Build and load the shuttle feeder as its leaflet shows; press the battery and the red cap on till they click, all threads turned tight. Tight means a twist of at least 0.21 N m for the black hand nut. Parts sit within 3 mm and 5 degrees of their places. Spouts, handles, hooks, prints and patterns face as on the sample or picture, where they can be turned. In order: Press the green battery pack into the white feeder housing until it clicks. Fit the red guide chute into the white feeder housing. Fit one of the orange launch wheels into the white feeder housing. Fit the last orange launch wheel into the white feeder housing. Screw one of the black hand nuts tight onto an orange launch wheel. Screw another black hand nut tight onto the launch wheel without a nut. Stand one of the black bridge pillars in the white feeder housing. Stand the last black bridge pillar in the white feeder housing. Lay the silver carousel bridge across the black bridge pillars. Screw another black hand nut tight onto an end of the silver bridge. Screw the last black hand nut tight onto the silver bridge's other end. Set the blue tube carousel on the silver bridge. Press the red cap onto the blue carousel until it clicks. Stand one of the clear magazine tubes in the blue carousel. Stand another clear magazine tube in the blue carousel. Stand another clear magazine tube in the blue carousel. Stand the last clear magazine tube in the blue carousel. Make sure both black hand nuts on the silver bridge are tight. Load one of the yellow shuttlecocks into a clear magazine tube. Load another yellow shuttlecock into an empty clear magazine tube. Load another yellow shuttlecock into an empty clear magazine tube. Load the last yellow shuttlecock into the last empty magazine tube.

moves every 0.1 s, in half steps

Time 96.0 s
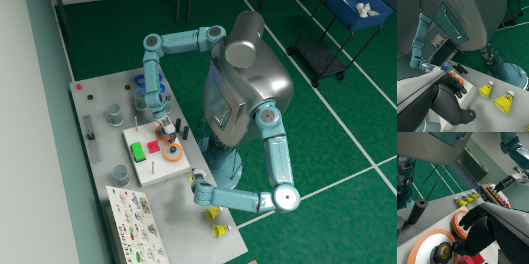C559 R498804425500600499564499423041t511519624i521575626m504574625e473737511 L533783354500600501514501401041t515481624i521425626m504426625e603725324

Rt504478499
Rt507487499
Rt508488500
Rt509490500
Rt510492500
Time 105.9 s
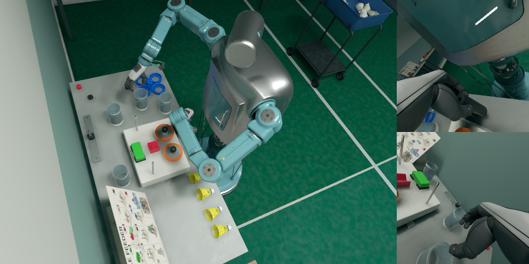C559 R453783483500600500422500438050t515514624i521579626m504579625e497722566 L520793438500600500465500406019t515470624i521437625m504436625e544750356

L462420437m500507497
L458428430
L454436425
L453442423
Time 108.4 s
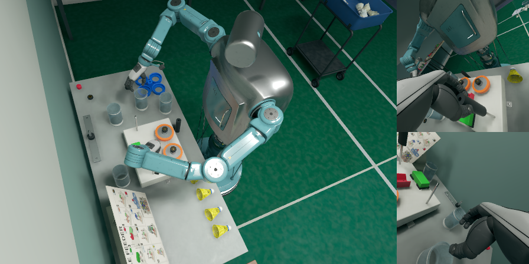C559 R453783483500600500422500438050t515514624i521579626m504579625e497722566 L484773378500600501465501406019t515470624i521437625m504436625e541729348

L500568500
L500568500e499522509
L500566500e497522510
L500562500e498524511
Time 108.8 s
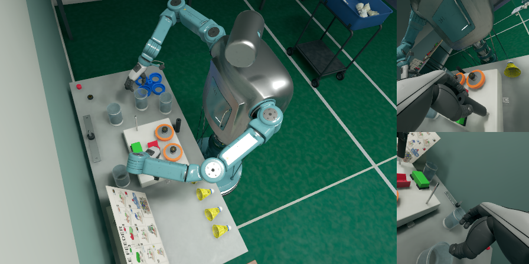C559 R453783483500600500422500438050t515514624i521579626m504579625e498722566 L484788378500600501465501406019t515470624i521437625m504436625e541735350

L500556500
L500540500
L500526500
L500514500
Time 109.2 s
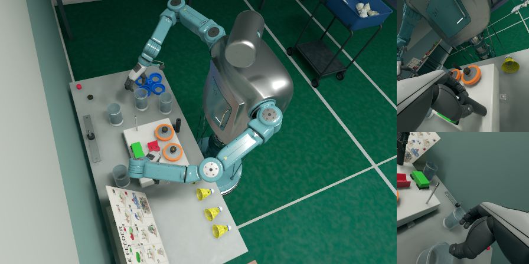C559 R453783483500600500422500438050t515514624i521579626m504579625e497722566 L484797378500600501465501406019t515470624i521437625m504436625e541739352

hold
hold
R500500500 L500500500499500498500t502486496i499509497m500505498
L500498500t501495499i500503499m500502499
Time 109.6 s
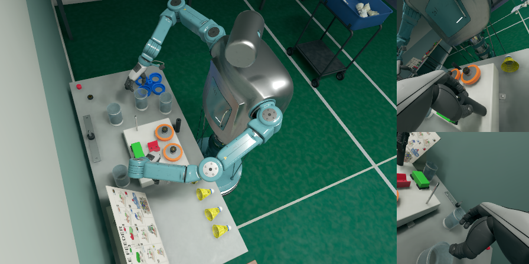C559 R453783483500600500422500438050t515514624i521579626m504579625e497722566 L484797378501600500465501406019t516470624i521437625m504436624e540739353

L500496500t500501500i500499500m500499500
L500492500t500501500i500499500
L500476500t500502500i500498500m500498500
L500458500t500502500i500498500m500498500
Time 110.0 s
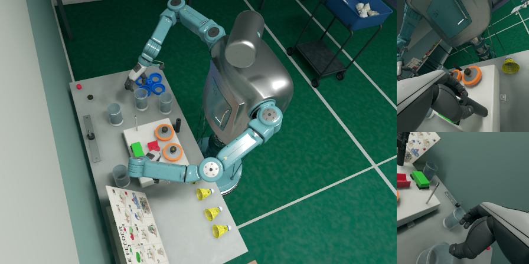C559 R453783483500600500422500438050t515514624i521579626m504579625e498722566 L484794378501600500465501406024t516473624i521435625m504434625e541738352

L500434500t500506500i500494500m500494500
L501418502t500508500i500492500m500492500
L506420517500498500500i500493500e507466478
L514436538500494500500
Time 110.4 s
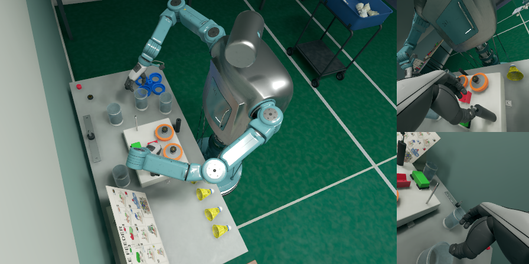C559 R453783483500600500422500438050t515514624i521579626m504579625e498722566 L485778380500600500466500406039t515480624i521427625m504426625e541732348

L525462563500492500500i500498500
L530486585502492499500
L534506596502492499500
L535516598502492499500
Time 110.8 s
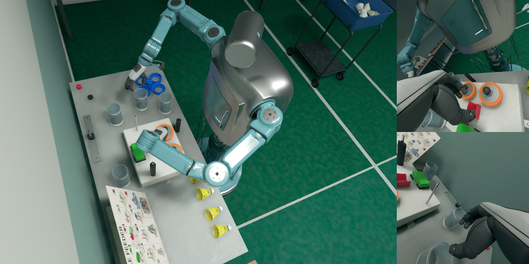C559 R453783483500600500422500438050t515514624i521579626m504579625e498722566 L492775398500600500472500404040t515481624i521425625m504426625e544733346

L535526598502492499500
L534532596500492500500e497522514
L534536594500492500500
L533538592502490499500
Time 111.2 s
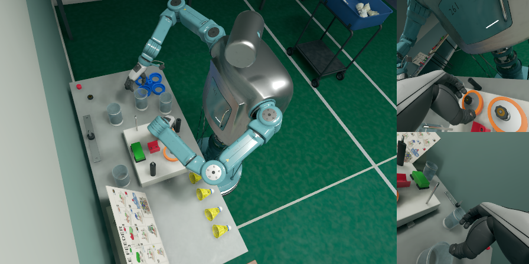C559 R453783483500600500422500438050t515514624i521579626m504579625e498722566 L499782419501600500478500402040t515481624i521425625m504426625e543739349

L533540592502490499500
L534542590500492500500
L532546588500492500500
L531548587503492501500
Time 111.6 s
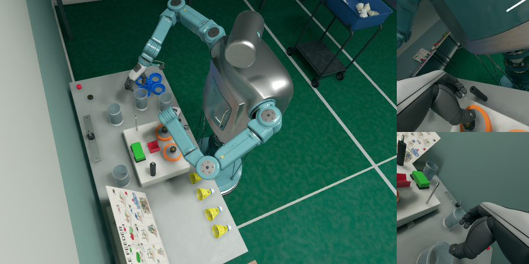C559 R453783483500600500422500438050t515514624i521579626m504579625e497722566 L506792439501600500485500401040t515481624i521425625m504426625e540746357

L530552583503492501500
L526552573500492500500
L519546553500494500500
L513536531501496502500
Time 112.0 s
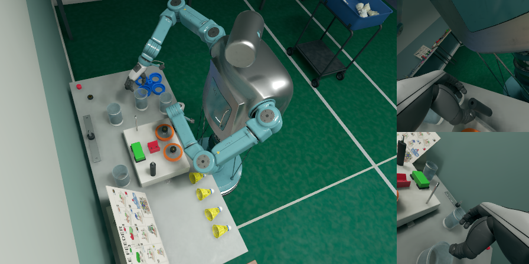C559 R453783483500600500422500438050t515514624i521579626m504579625e497722566 L511802453501600500490500401040t515481624i521425625m504426625e539753366

L507520514
L501506504
hold
hold
L497512499e498498501
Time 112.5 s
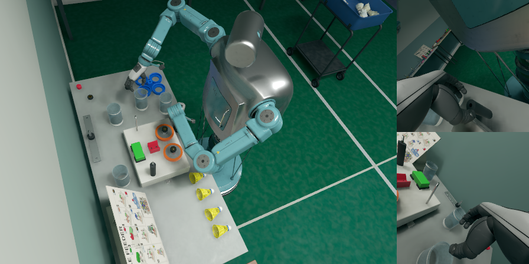C559 R453783483500600500422500438050t515514624i521579626m504579625e498722566 L511804454500600500490500400040t515481624i521425625m504426625e540755367

L498526501
L498538501
L500540500t500497500i500502500m500502500
L500534500t500495500i500504500m500504500
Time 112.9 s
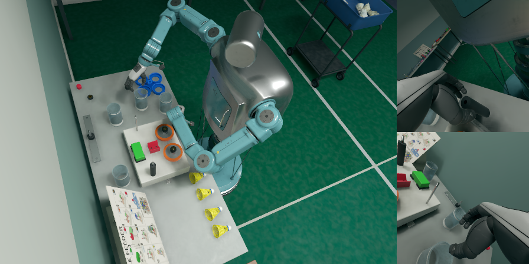C559 R453783483500600500422500438050t515514624i521579626m504579625e498722566 L511811454500600500490500400040t515481624i521426625m504426625e541757368

L500526500i500504500
L500514500t500496500i500504500m500504500
Lt500496500i500504500m500504500
Li500504500m500504500
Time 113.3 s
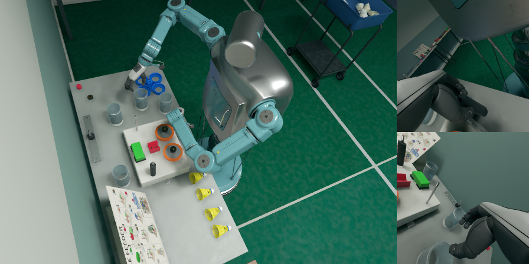C559 R453783483500600500422500438050t515514624i521579626m504579625e498722566 L511815454500600500490500400030t516476624i521430625m504431625e542758369

Lt499496500i500504500m500504500
Lt499496500i500504500m500504500
Lt500496500i500504500m500504500
Lt500501500i500499500m500504500
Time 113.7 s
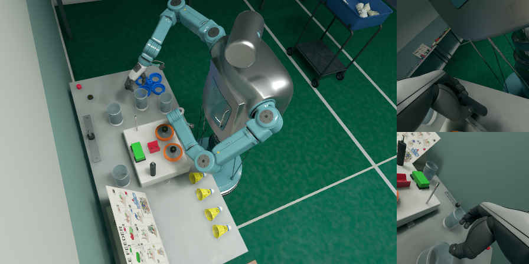C559 R453783483500600500422500438050t515514624i521579626m504579625e498722566 L511814454500600500490500400022t515472625i521435625m504436625e542758369

Lt500499500i500501500m500499501
Lt501491498i499505499m501501500
Lt501483496i499510498m501503499
L500498500t501485496m500504498
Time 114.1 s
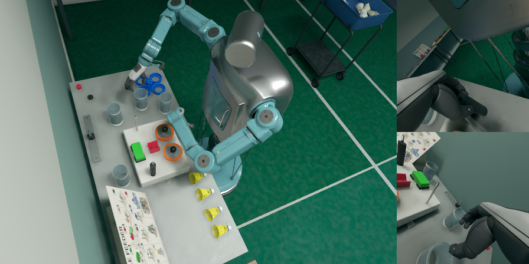C559 R453783483500600500422500438050t515514624i521579626m504579625e498722566 L511814454500600500490500400020t515471624i521435626m504436625e541758369

L500482500t501485496i500511497m500505498
L500462500500498500500m500506498
L497434499500496500500
L491414499499492498500t502484495i499512496
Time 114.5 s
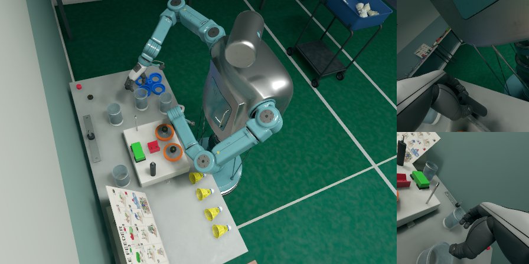C559 R453783483500600500422500438050t515514624i521579626m504579625e498722566 L511807454500600500492500400019t515471624i522436626m504437625e540755367

L475406494500486500500t502482495i499513496m500506498
L458408490500482500500t502480493i499514495m500506497
L443414484500480500500
L434420481500480500500e475448496
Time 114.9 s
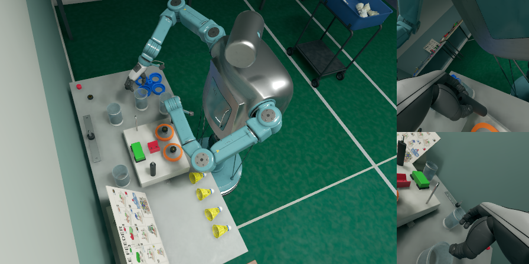C559 R453783483500600500422500438050t515514624i521579626m504579625e498722566 L503787451500600500504500400019t515470624i522436625m504438625e535746365

L427428480500480500500
L422432479500480500500
L420438478500480500500
L417440477500478500500
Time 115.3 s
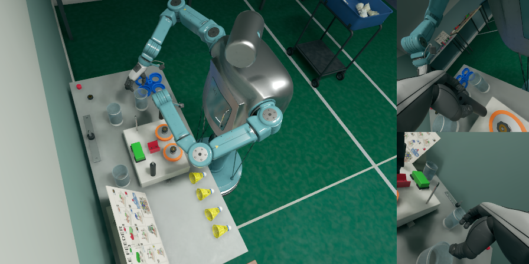C559 R453783483500600500422500438050t515514624i521579626m504579625e498722566 L486772447500600500519500402019t515470624i522436625m504438625e530736367

L413446476500478500500
L410450475500480500500
L410458475501480502500
L417468477501482502500e480460533
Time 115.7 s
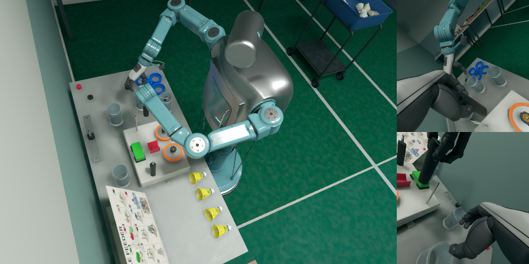C559 R453783483500600500422500438050t515514624i521579626m504579625e497722566 L469762442501600500532500405019t515470624i522436625m504438625e525728373

L436486482498486501500e486464526
L457502488498490501500e492474518
L479506495501494502500e498488505
hold
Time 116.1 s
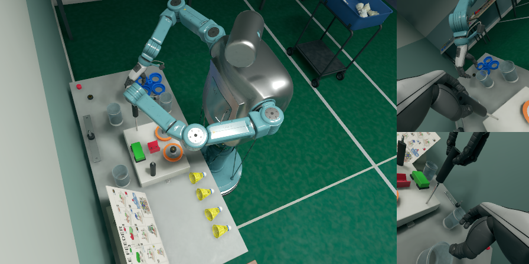C559 R453783483500600500422500438050t515514624i521579626m504579625e498722566 L457760439501600501541500409019t515470624i522436625m504438625e523722377

L499502498
hold
L500502500
L499508498502500499500
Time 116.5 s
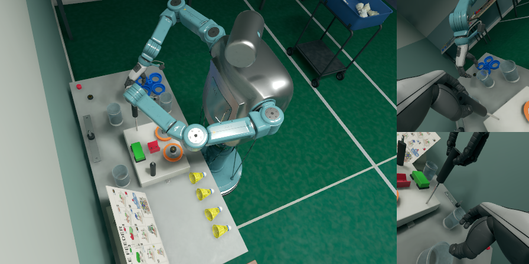C559 R453783483500600500422500438050t515514624i521579626m504579625e498722566 L457760439500600501542500409019t515470624i522436625m504438625e523722377

L501518496504500499500e502506493
L501528496e502504493
L499534498e503510497
L500548500e503522501
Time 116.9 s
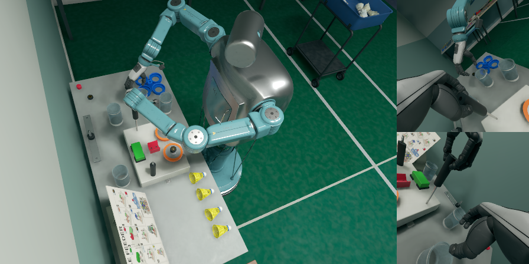C559 R453783483500600500422500438050t515514624i521579626m504579625e498722566 L457766438501600502542502409019t515470624i522436625m504438625e524724376

L500562500e503530503
L500568500e503524503
L500568500e502520506
L500568500
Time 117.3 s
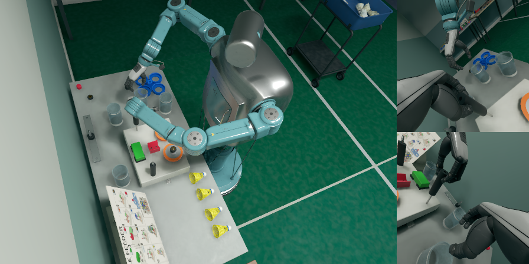C559 R453783483500600500422500438050t515514624i521579626m504579625e498722566 L457778438501600502542502409019t515470624i522436625m504438625e524729377

L500568500
L500564500
L500556500
L500542500
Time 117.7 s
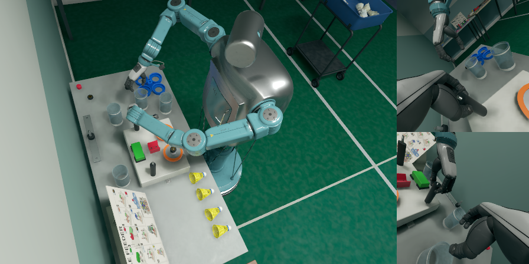C559 R453783483500600500422500438050t515514624i521579626m504579625e498722566 L457794438501600502542502409019t515470624i522436625m504438625e526737380

L500528500
L500512500
hold
L500502500
hold
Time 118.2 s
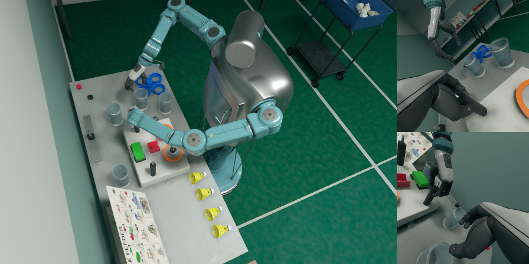C559 R453783483500600500422500438050t515514624i521579626m504579625e498722566 L457797438501600502542502409019t515470624i522436625m504438624e526739381

R500498500500498500500 Lt502485496i499510497m501504499
R500492500500492500500 L500500500t501495499i500504499m500501500
R500484500500486500500 L500498500t500501500i500499500m500499500
R498474501500476500500 L500496500t500501500i500499500m500499500
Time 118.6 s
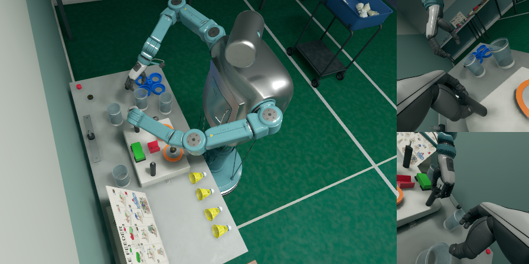C559 R454780483500600500427500431050t515514624i521579626m504579625e498721566 L457797438501600502542502409022t515472624i522434626m504436625e526739381

R498464501500468500500 L500492500t500501500i500498500m500498500
R500458500498464501500 L500476500t500502500i500498500m500498500
R500456500498462501500 L500454500t500505500i500495500m500494500
R500456500500462500500 L500426500t500508500i500492500m500491500e494458477
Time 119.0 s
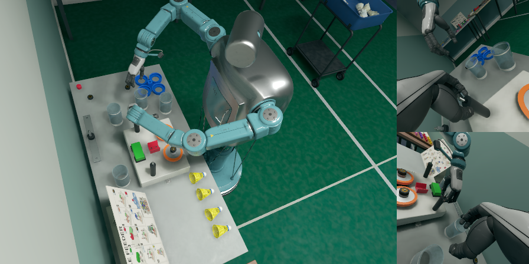C559 R453771483500600499448499415050t515514624i521579626m504579625e499719568 L457790438501600502542502409029t515476624i522431626m504432625e525736379

R500458500500462500500 L504406494500496500500t500501500i500499500m500498500e493446469
R500458500500462500500 L517404475500490500500t500504500i499496500m500495500e506448445
R500458500500462500500 L530414453500482500500t500508500i499492500m500491500e521452422
R499458498500460500500 L543436429499478498500t500515500i500486500m500485500e535462409
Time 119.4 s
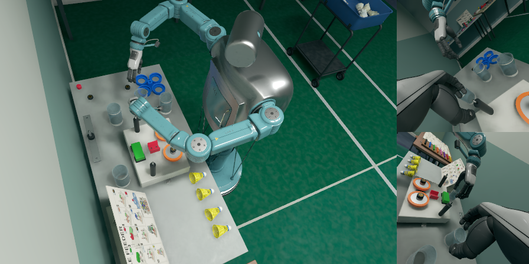C559 R453762483500600499474499403050t515514624i521579626m504579625e498718567 L461770431500600502550502414045t515483625i521423626m504423625e527725368

R500458500501460502500 L551452416499478498500t501518500i500483500m500483500e550470403
R500460500501462502500 L557464409500480500500t501518500i500483500m500483500e563478403
R500462500502466499500e479490482 L561472408500480500500e568482412
R500468500502472499500 L560478406499478498500e573486421
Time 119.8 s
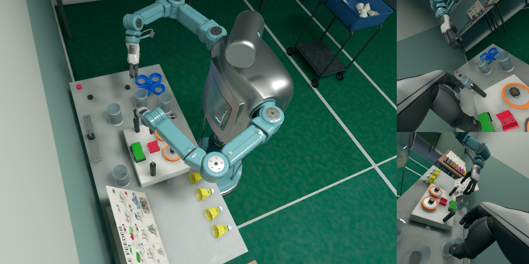C559 R453754483500600500499500400050t515514624i521579626m504579625e494716563 L472764414499600502562502422081t515501625i521405626m504405625e540720347

R500478500500480500500 L559482404499478498500e580486427
R500490500 L559484404499478498500e586488433
L559486404499478498500e590490442
L559486404499478498500e592490450
